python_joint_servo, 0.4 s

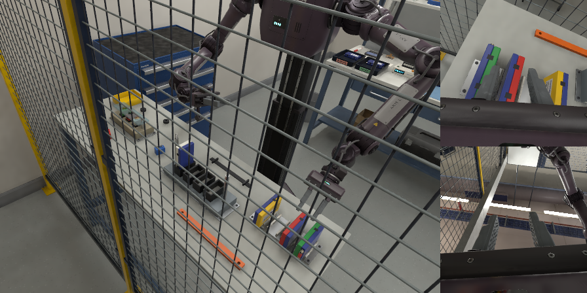R joints 14 26 -23 78 -61 45 -3, 473 -23 1133, 14 95 28, -97 19 -17, 44. L joints 62 71 -112 89 10 -16 -73, 561 403 968, 76 -5 -64, 11 -97 20, 40. Torso joints 928. Base. Camera 1207 508 1651, -64 -45 -62, -63 77 9
right.servo_j([0.237, 0.448, -0.399, 1.365, -1.073, 0.791, -0.055])
right.gripper.move(0.044)
left.servo_j([1.081, 1.231, -1.958, 1.562, 0.170, -0.279, -1.266])
left.gripper.move(0.040)
torso.move(0.928)
base.move(0.000, 0.000, 0.000)

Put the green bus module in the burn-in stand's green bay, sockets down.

right.servo_j([0.244, 0.370, -0.392, 1.243, -1.125, 0.846, 0.115])
left.servo_j([1.086, 1.243, -2.003, 1.449, 0.213, -0.137, -1.518])
